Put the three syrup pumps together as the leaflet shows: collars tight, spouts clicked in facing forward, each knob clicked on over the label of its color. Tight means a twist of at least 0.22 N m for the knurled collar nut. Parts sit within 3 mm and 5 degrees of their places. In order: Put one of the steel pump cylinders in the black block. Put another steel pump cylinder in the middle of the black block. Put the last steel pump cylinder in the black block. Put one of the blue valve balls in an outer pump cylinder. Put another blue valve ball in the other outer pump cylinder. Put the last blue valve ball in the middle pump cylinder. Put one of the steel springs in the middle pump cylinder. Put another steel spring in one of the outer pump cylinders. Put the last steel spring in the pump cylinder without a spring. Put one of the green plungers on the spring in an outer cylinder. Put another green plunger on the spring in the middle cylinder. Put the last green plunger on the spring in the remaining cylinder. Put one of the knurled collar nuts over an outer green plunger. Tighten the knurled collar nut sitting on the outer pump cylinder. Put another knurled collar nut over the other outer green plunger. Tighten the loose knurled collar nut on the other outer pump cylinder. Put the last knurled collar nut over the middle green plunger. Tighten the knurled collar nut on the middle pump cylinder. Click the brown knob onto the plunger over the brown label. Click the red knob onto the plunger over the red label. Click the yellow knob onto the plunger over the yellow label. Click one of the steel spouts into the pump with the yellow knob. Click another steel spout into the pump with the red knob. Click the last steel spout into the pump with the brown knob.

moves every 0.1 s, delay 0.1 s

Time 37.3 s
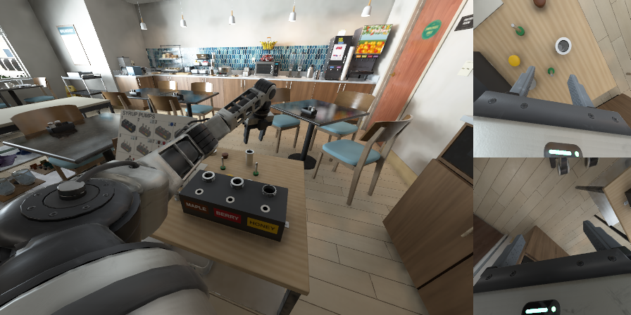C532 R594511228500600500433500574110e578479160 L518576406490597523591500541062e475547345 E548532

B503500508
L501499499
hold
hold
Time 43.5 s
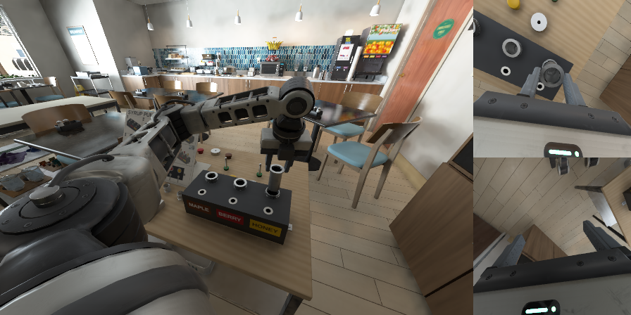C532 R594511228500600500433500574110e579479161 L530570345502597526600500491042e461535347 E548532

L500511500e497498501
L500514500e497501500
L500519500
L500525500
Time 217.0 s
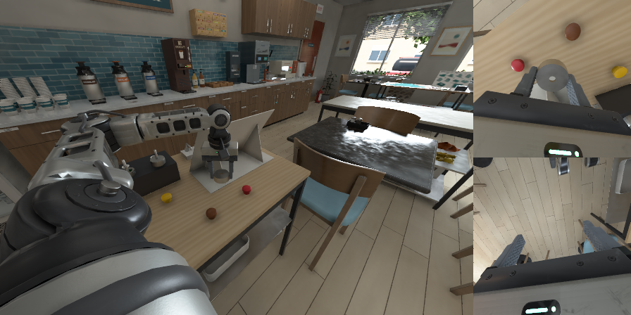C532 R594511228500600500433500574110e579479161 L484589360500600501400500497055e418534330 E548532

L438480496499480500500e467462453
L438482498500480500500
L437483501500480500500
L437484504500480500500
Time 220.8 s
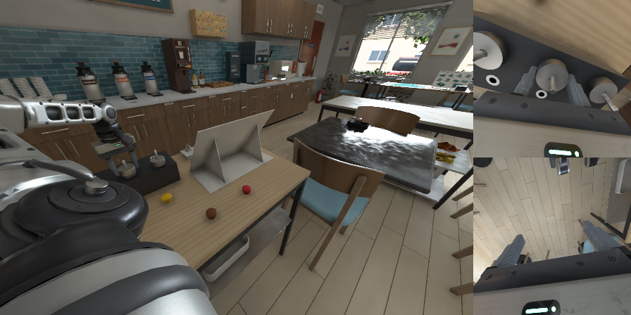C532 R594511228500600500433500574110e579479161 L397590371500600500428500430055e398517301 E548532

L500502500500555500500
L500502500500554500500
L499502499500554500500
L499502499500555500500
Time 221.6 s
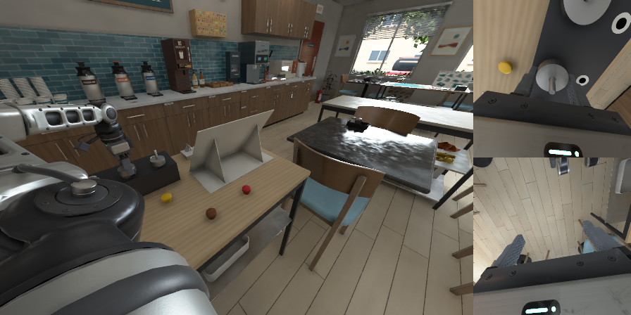C532 R594511228500600500433500574110e579479161 L398590371500600500432499573055e397521300 E548532

L498502500499554500500
L498502500499555500500
L498502500499555500500
L498502500499554500500
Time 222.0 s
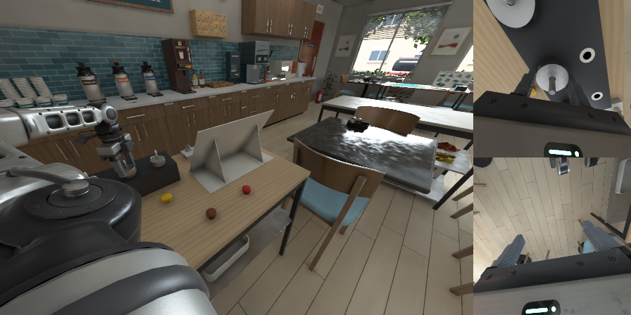C532 R594511228500600500433500574110e579479161 L398590371500600501505499600055e396524299 E548532

L498502501499554500500
L498502501499554501500
L498502501500554501500
L498502501500555501500
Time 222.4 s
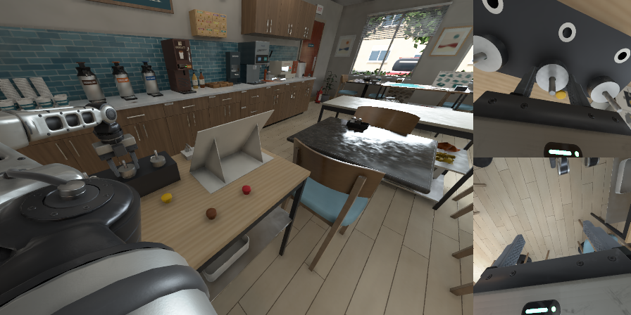C532 R594511228500600500433500574110e579479161 L398591371500600501574499567055e396525299 E548532

L498502501500551501500
L498502502500532501500
L499502502500513501500
L499501502500503501500
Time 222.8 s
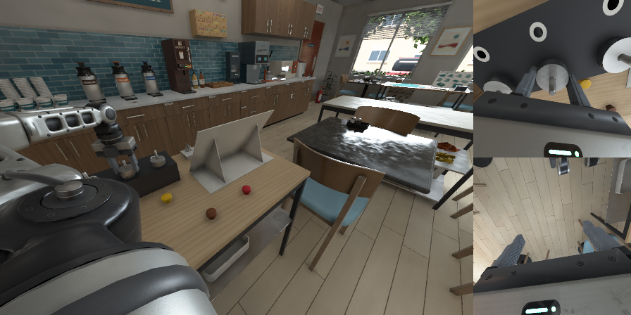C532 R594511228500600500433500574110e579479161 L397591371500600500599500515055e396526299 E548532

hold
L499502502500500501510
hold
hold
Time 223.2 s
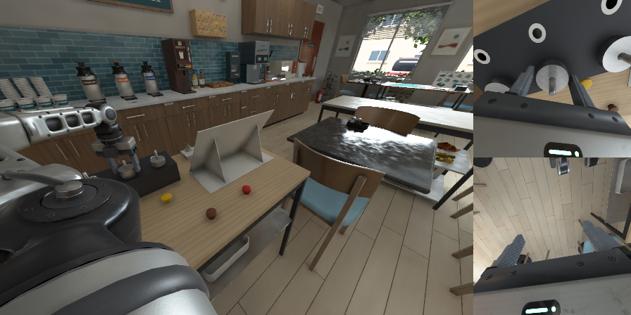C532 R594511228500600500433500574110e579479161 L397591371500600501599500514064e396526299 E548532

hold
L500499499500496500500
L500500500500477500500
L500500500500456500500e500500499
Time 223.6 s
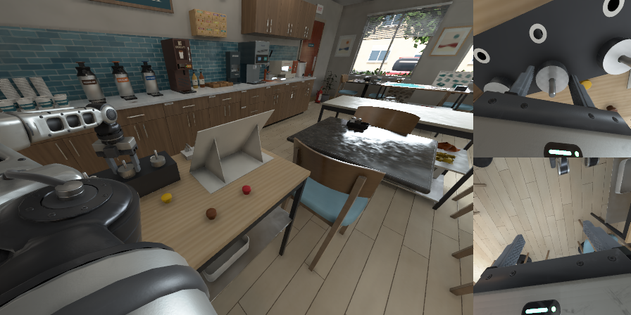C532 R594511228500600500433500574110e579479161 L397591371500600500598500520065e396526299 E548532

L500500500500446500500
L500500500500444500500
L500500500500443500500
L500500500500443500500
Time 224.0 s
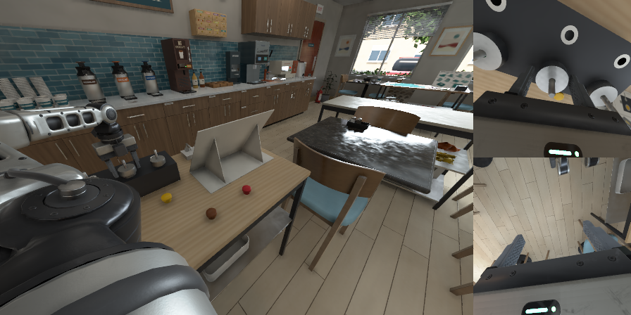C532 R594511228500600500433500574110e579479161 L397591371500600500563500578065e396525299 E548532

L500500500500444500500
L499500500500444501500
L499500500500444501500
L500500500500444500500
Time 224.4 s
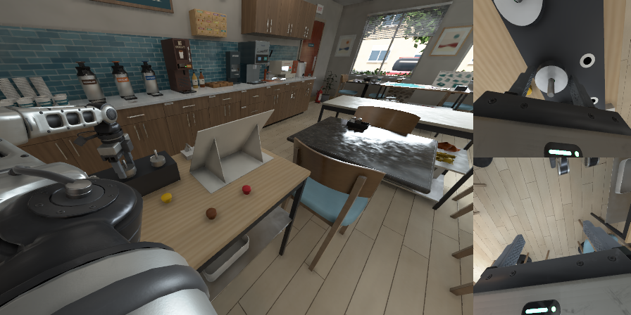C532 R594511228500600500433500574110e579479161 L397591371499600500474500597065e397523300 E548532

L501500500501443500500e500499499
L500500500501443500500
L500500500500444500500
L500499500500444500500
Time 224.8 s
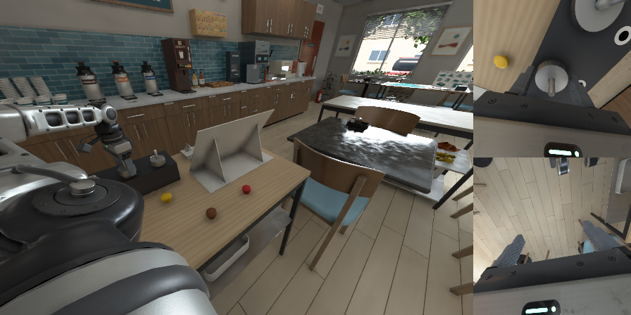C532 R594511228500600500433500574110e579479161 L397591371499600500416499554065e397521300 E548532

L500500500500444500500
L500500500501444500500
L500500500501443500500
L500500500500443500500
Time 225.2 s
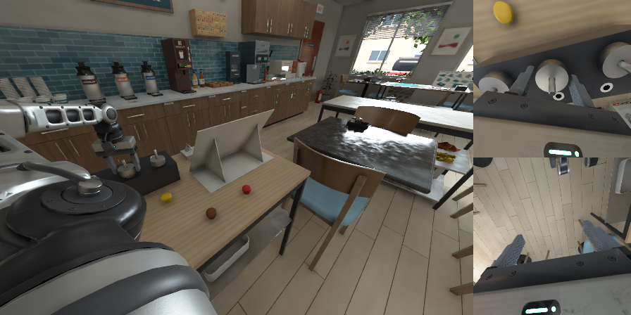C532 R594511228500600500433500574110e579479161 L397591371499600500406500465065e398519300 E548532

L500500499500444500500
L500500500501444500500
L500500500501444500500
L500500500500444499500
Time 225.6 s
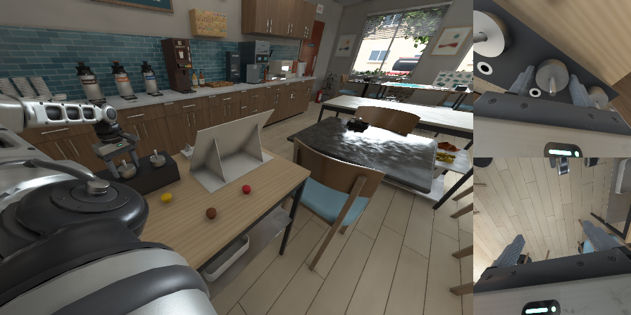C532 R594511228500600500433500574110e579479161 L397591371499600500464500407065e399516301 E548532

L500500500500444500500
L500500500500443500500
L500500500501443500500e502495501
L500500500501444500500
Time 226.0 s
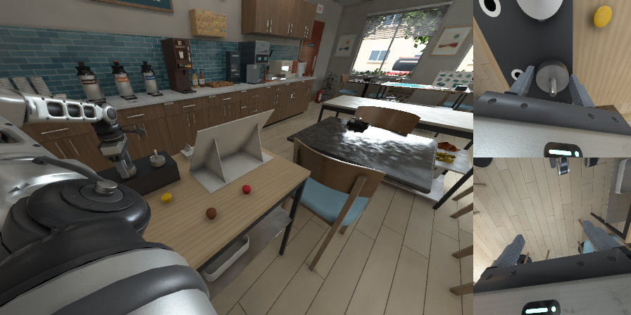C532 R594511228500600500433500574110e579479161 L397591371500600500545500411065e400513302 E548532

L500500500500444500500
L500500500500448500500
L501500500500467500500
L500500500500488500500
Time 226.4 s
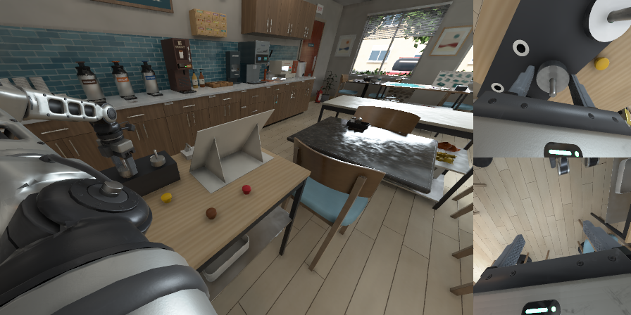C532 R594511228500600500433500574110e579479161 L397591371500600500594500467065e402510303 E548532

L500500500500498500500
L500500500
hold
L500500500500500500479
hold
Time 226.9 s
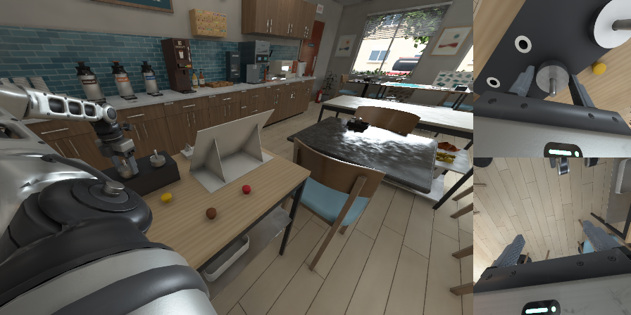C532 R594511228500600500433500574110e579479161 L397591371500600500596500472065e402509304 E548532

hold
hold
L499500500500504500500
L499500500500523500500
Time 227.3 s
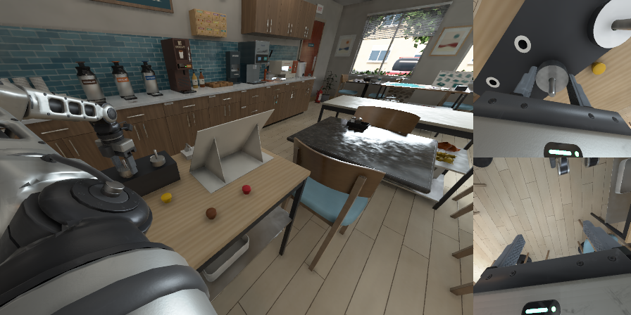C532 R594511228500600500433500574110e579479161 L397591371500600500596500472055e402509304 E548532

L499500500500544500500
L499500500500554500500
L499500500500556500500
L499500500500557500500
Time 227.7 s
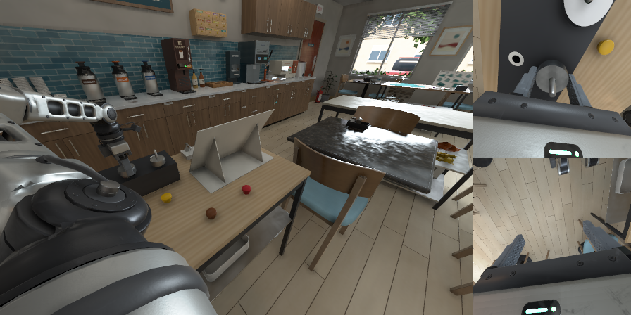C532 R594511228500600500433500574110e579479161 L397591371500600500569500427055e401512302 E548532

L499500500500557500500
L499500500500556500500
L499500500500556500500
L499500500500557500500
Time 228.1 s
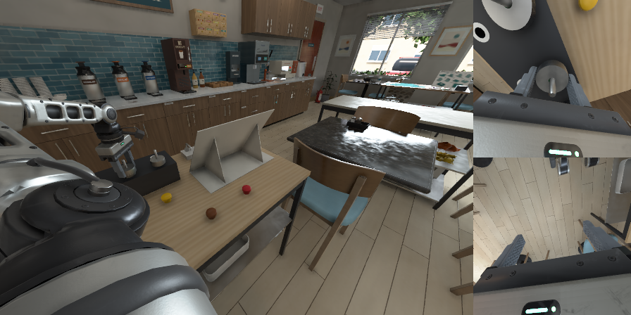C532 R594511228500600500433500574110e579479161 L397591371500600500492500400055e399515301 E548532

L499500500500557500500
L499500500499556500500
L499500500499556500500
L499500500500556501500
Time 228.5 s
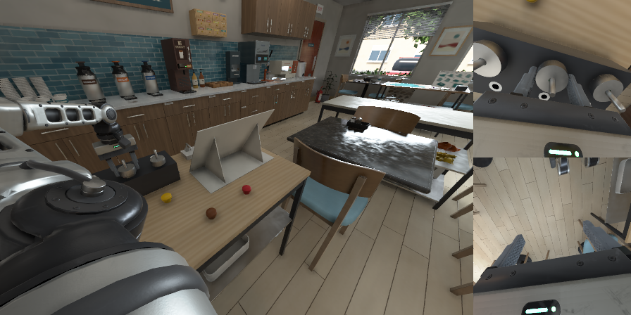C532 R594511228500600500433500574110e579479161 L398591371500600500421500438055e398518301 E548532

L499500500500556501500
L499500500500556501500
L499500500500556501500
L499500500500556501500
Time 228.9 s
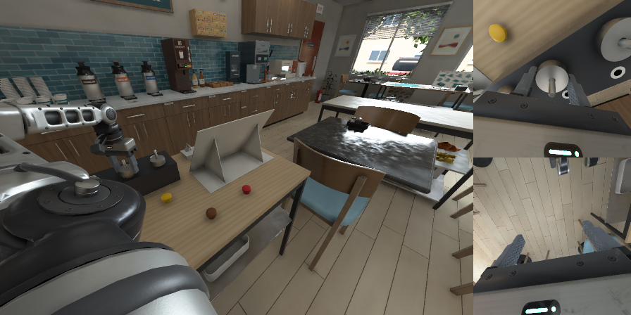C532 R594511228500600500433500574110e579479161 L397591371500600500400500506055e397520300 E548532

L499500500500556501500
L499500500500556501500
L499500500500556501500
L499500500500556501500
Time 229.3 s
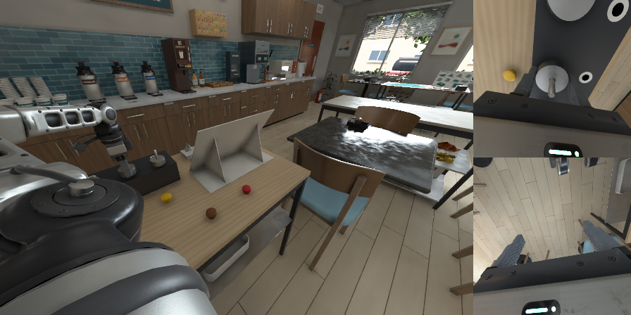C532 R594511228500600500433500574110e579479161 L397591371500600500446500584055e397522299 E548532

L499500500500556501500
L499500500500556500500
L499500500500556500500
L499500500500556500500
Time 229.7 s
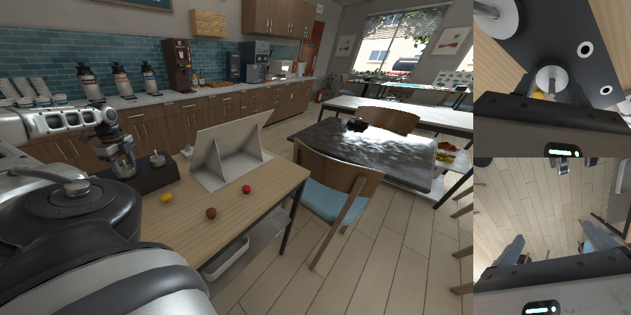C532 R594511228500600500433500574110e579479161 L397591371500600500525500597055e396524299 E548532

L499500500500556500500e499506500
L499500500500556500500
L499500500500552500500
L499500500500533500500
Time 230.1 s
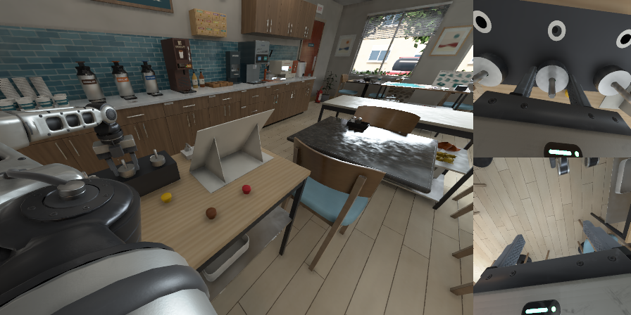C532 R594511228500600500433500574110e579479161 L397591371500600500588500547055e396525299 E548532

hold
L499500500500502500500
hold
hold
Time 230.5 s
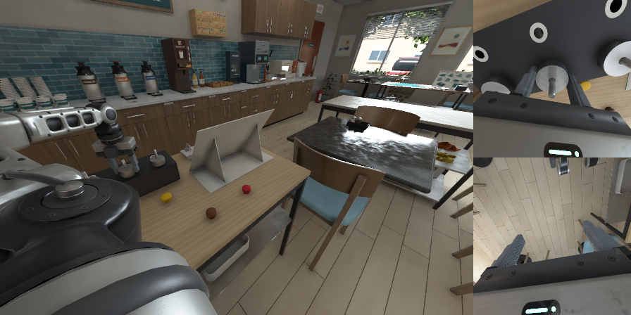C532 R594511228500600500433500574110e579479161 L397591371500600500598500519055e396526299 E548532

L499500500500499500510
L499500500500499500509
hold
L501500500500500500500
